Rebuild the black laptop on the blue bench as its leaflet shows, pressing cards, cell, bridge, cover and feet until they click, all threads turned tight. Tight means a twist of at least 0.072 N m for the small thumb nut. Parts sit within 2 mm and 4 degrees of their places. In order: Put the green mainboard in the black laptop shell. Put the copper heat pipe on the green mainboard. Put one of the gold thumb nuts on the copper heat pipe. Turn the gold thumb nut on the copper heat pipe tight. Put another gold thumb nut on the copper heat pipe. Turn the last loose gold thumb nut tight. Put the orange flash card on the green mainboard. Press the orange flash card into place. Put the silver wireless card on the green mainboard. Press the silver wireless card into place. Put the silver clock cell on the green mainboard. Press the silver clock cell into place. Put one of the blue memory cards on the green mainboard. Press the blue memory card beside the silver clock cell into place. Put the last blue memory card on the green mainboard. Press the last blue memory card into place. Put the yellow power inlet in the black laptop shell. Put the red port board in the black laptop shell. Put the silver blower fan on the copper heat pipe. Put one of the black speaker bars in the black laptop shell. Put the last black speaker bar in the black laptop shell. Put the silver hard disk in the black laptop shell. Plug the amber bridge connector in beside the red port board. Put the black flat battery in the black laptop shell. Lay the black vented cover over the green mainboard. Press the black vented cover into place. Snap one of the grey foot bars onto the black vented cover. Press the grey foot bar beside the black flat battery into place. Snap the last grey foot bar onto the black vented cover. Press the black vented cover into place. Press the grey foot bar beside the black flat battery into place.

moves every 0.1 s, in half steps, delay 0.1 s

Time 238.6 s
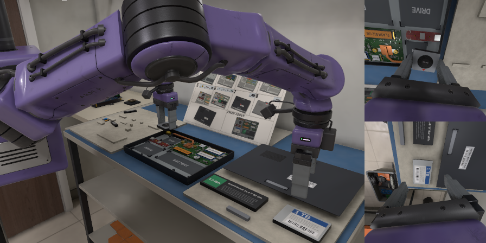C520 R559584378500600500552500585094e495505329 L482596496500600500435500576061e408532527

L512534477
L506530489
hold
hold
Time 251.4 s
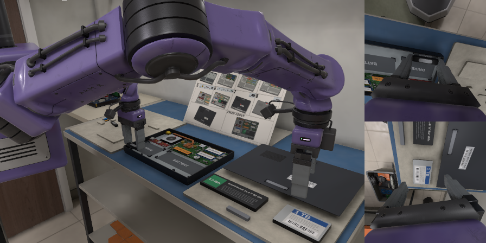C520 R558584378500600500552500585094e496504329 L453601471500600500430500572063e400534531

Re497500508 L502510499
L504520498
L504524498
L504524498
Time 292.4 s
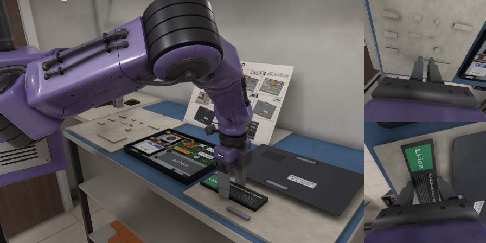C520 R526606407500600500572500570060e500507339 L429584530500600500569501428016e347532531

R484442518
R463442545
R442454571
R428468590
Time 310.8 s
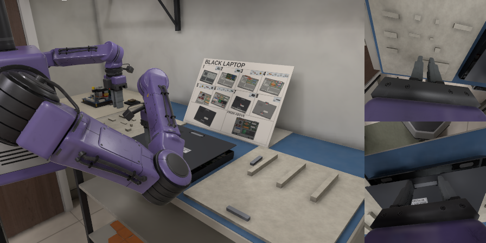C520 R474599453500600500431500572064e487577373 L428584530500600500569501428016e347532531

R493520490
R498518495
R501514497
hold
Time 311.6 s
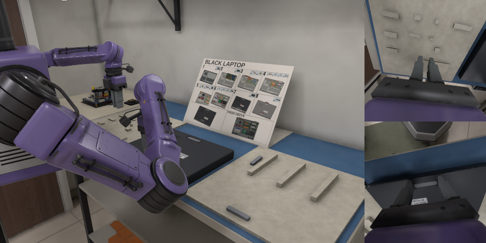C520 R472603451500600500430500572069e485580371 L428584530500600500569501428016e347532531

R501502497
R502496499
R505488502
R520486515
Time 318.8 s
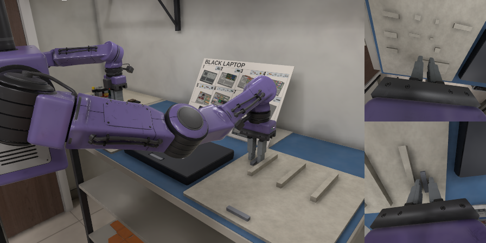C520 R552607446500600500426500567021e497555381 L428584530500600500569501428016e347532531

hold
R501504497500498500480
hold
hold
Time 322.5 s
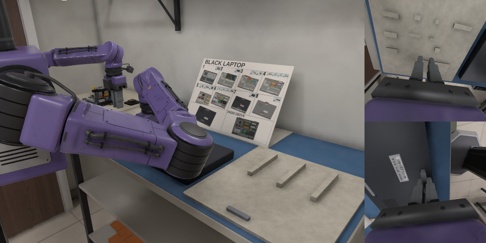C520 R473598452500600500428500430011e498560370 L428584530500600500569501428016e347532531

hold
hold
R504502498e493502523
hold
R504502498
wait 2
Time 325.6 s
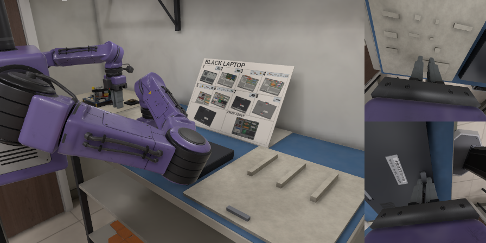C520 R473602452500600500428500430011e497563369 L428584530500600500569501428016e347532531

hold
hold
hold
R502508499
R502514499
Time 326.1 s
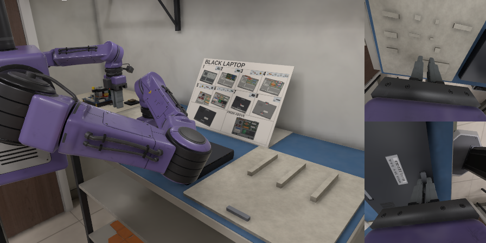C520 R473602452500600500428500430011e497563370 L428584530500600500569501428016e347532531

R501522497
R501528497
R501534497
R501538497
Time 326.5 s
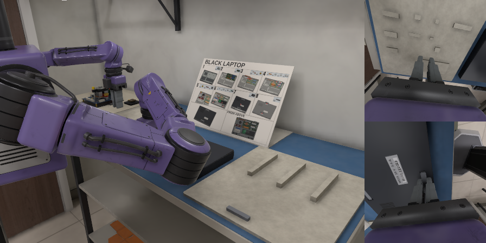C520 R473602452501600501428501430011e497563369 L428584530500600501569501428016e347531531

R501540497
R501538497
R503530497
R503518497497500503500
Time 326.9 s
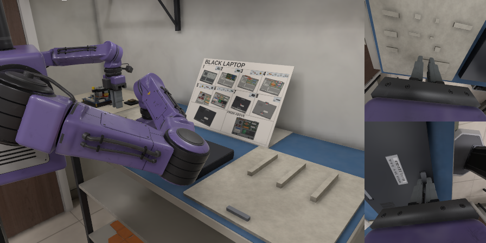C520 R473602452501600501428502430011e497563369 L428584530500600501569501428016e347532531

R503508497
R501498497
hold
R501498497
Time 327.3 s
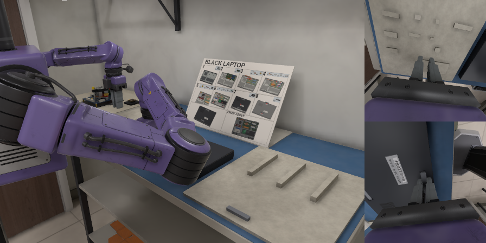C520 R473602452500600500428500430011e497563369 L428584530500600500569501428016e347532530

hold
hold
hold
hold
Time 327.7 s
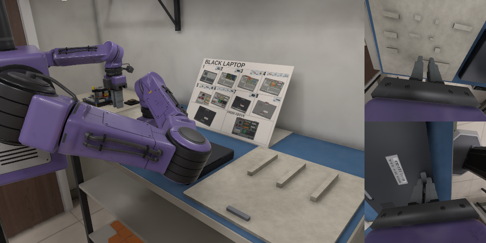C520 R473602452500600500428500430011e497562370 L428584530500600500569501428016e347532531

R501510497
R501518497
R501526497
R501532497
R503538497
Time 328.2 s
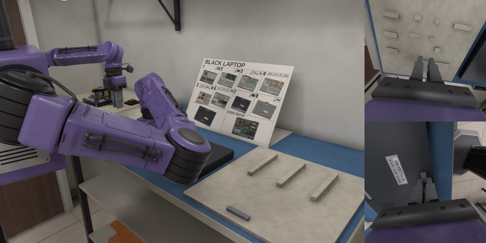C520 R473602452500600501428501430011e497563369 L428584530500600501569501428016e347531531

R503544497
hold
hold
R503538497
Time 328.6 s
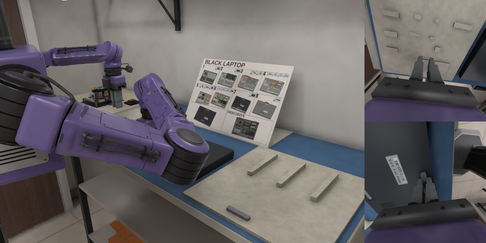C520 R473602452501600501428501430011e497563369 L428584530500600501569500428016e347531531

R503532497
R503522497
R503510497
R503504497
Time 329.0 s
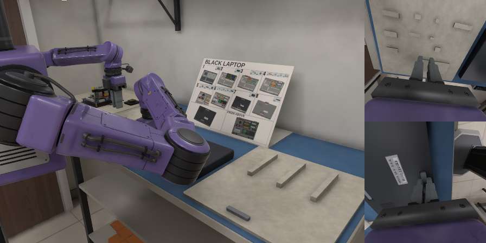C520 R473602452500600501428501430011e497563369 L428584530500600501569501428016e347532531

R503498497
R503498497
R501498497
hold
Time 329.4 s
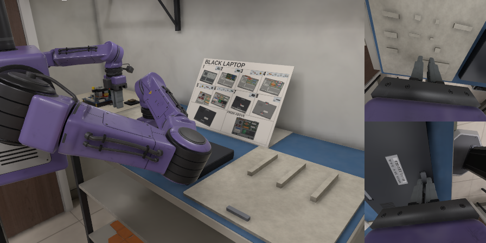C520 R473602452500600500428500430011e497563369 L428584530500600500569501428016e347532530

hold
hold
R502508499
R502516499
R501522497
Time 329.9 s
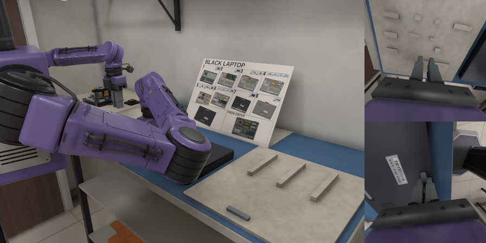C520 R473602452500600500428500430011e497562370 L428584530500600500569501428016e347532531

R501528497
R501534497
R501538497
hold
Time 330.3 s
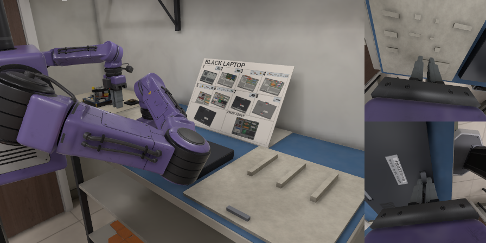C520 R473602452500600501428501430011e497563369 L428584530500600501569501428016e347531531

R503540497
R505540496
R506540493
R509540496
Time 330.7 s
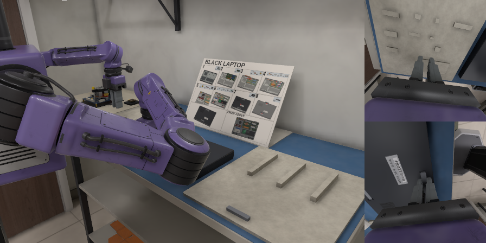C520 R473602452500600501428501430011e497563369 L428584530500600501569500428016e347532531

R508540499
R507540501
R503540503
R502540504
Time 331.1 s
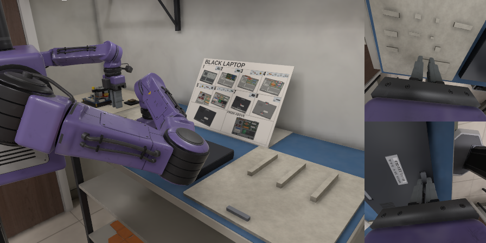C520 R473602452500600501428501430011e497563370 L428584529500600501569501428016e347532530

R498540501
R497540499
R496540495
R497540493
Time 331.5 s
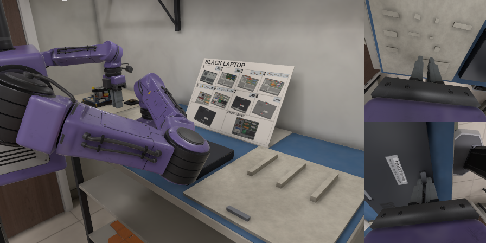C520 R473602452501600501428501430011e497563370 L428584530500600501569501428016e347532531

R500538491
R505538491
R506538493
R505538496
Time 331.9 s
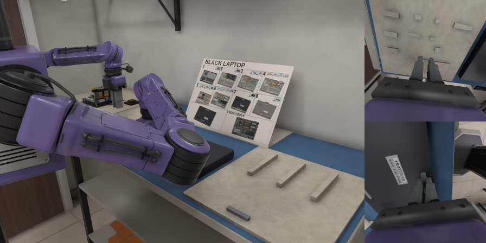C520 R473602452501600502428502430011e497563369 L428584530500600501569500428016e347532531

R503538497
R503528497
R501518497
R501508497
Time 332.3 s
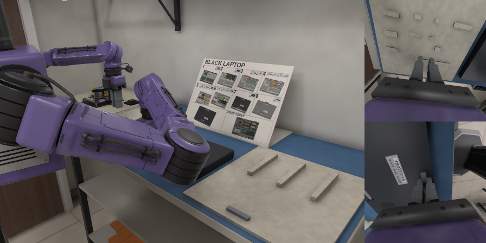C520 R473602452500600501428501430011e497563369 L428584530500600501569501428016e347532530

R501498497
R501496497
hold
hold
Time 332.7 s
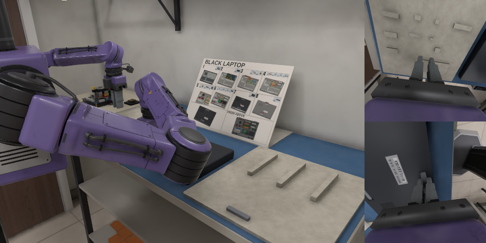C520 R473602452500600500428500430011e497562369 L428584530500600500569501428016e347532531

hold
hold
hold
R501502497500500500510
R501502497500500500504
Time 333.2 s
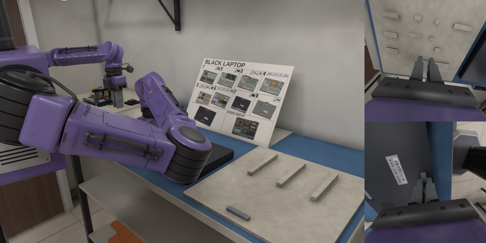C520 R473602452500600500428499430011e497562370 L428584530500600500569501428016e347532531

hold
hold
hold
R502498499
R502496499
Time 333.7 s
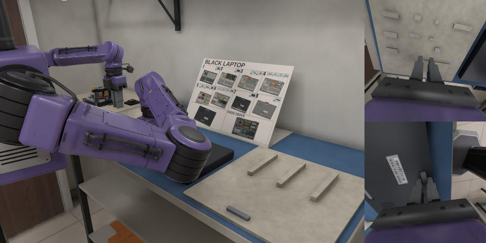C520 R473601452500600500428499430015e498562370 L428584530500600500569501428016e347532531

R502492499
hold
hold
hold
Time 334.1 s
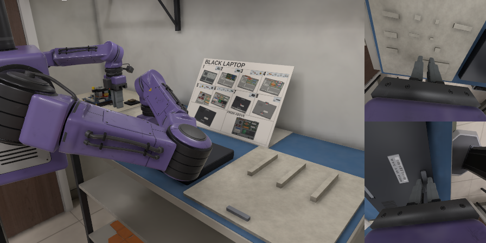C520 R473600452500600500428499430015e498561370 L428584530500600500569501428016e347532531

R501502497
hold
hold
R501502497500500500485
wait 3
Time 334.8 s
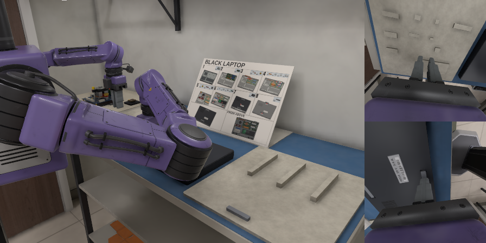C520 R473600452500600500428499430000e498561370 L428584530500600500569501428016e347532531

R502506499
R502512499
R501520497
R501524497
R501526497
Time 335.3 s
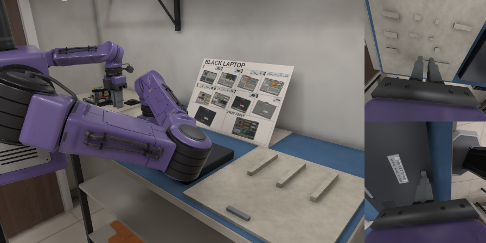C520 R473601452500600500428500430000e498562370 L428584530500600500569501428016e347532531

R501532497
R501532497
R501534497
R501530497
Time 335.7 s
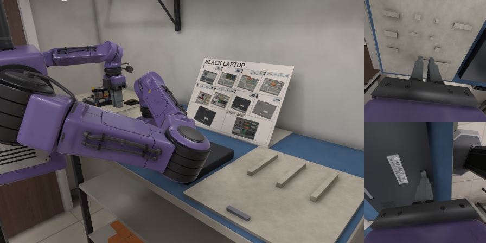C520 R473601452501600501428501430000e497562370 L428584530500600501569501428016e347531531

R501522497
R501516497499500503500
R501508497
R501506497
hold
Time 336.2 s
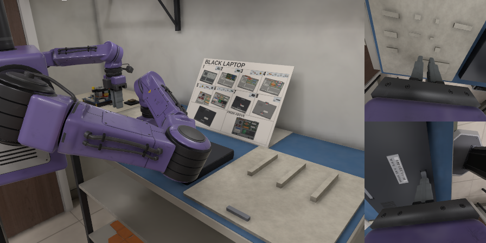C520 R473601452500600500428500430000e498562370 L428584530500600500569501428016e347532531

hold
hold
R501494497500500500521
R502482495
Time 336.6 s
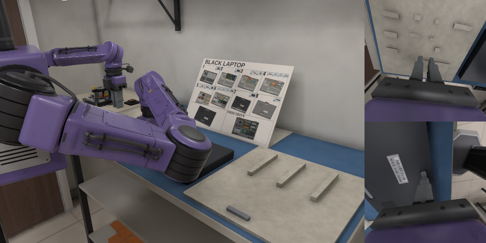C520 R473601452500600500428500430003e498562370 L428584530500600500569501428016e347532531

R509462485
R522450471
R545452443
R565462415e519474435
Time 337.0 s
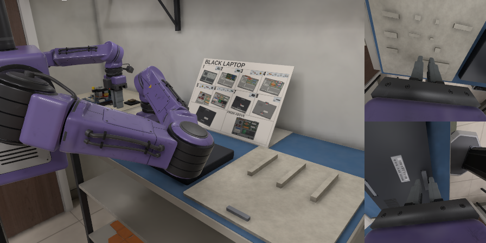C520 R475595450500600500428500430021e500558367 L428584530500600500569500428016e347532531

R587472390e517478403
R596480375
R595488378
R584496389
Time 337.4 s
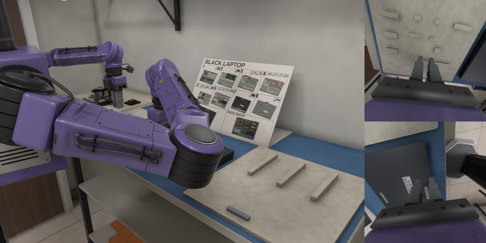C520 R488590433500600501428500430021e502555347 L429584530500600500569500428016e347532531

R566500412
R553504431
R547506438
R552508434
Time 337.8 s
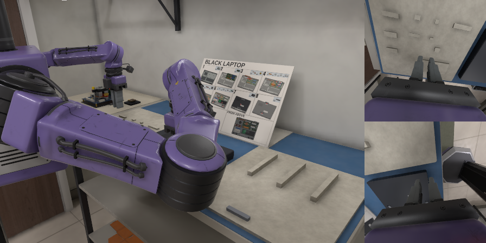C520 R498589419500600500428500430021e499552333 L428584530500600500569500428016e347532530

R567510414
R582516394
R595524378
R597532372
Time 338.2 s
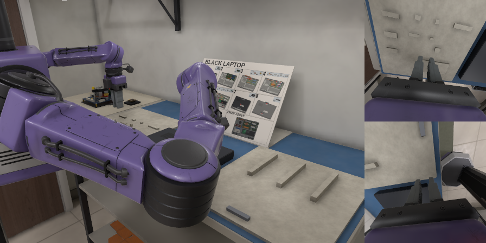C520 R507590408500600500428500430021e496550323 L428584530500600500569500428016e347532530

R586540386e464488442
R571542408e472496462
R545544439e486502482
R526542465
